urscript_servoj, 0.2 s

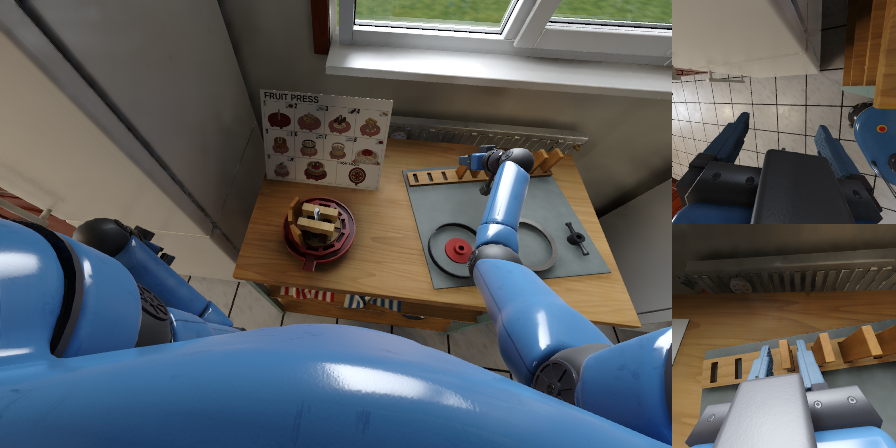R joints 19 36 60 25 -59 -38, 763 -368 105, 68 15 -72, 22 -98 0, 36. L joints 55 -3 137 0 -110 -70, 287 511 168, 23 33 -92, -21 -90 -38, 94. Torso joints 658. Base. Camera 95 8 785, 47 6 -88, 12 -99 0
servoj([0.3372, 0.6269, 1.0447, 0.4448, -1.0268, -0.6591]) # right
rq_move(158) # right
servoj([0.9605, -0.0545, 2.3953, -0.0016, -1.9258, -1.2227]) # left
rq_move(0) # left
set_torso([0.658])
set_base([0.000, 0.000, 0.0000])

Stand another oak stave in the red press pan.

servoj([0.3373, 0.6277, 1.0421, 0.4454, -1.0254, -0.6600]) # right
rq_move(255) # right
set_base([0.000, 0.000, 0.0002])
